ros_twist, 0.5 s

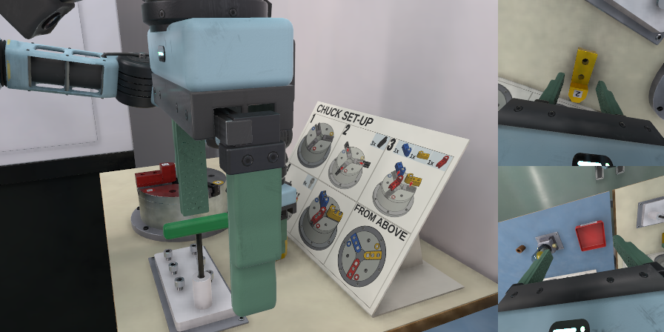R 312 -388 300, 0 0 -100, 0 100 0, 110. L 527 25 39, 1 0 -100, -21 98 0, 58. Base. Camera 255 -598 413, 34 89 -31, 93 -36 -2

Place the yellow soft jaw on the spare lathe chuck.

right_twist: {linear: {x: 0.000, y: 0.000, z: 0.000}, angular: {x: 0.00, y: 0.00, z: 0.00}}
right_gripper: {position: 0.110}
left_twist: {linear: {x: 0.001, y: 0.000, z: -0.030}, angular: {x: 0.00, y: 0.00, z: 0.00}}
left_gripper: {position: 0.058}
cmd_vel: {linear: {x: 0.000, y: 0.000}, angular: {z: 0.000}}
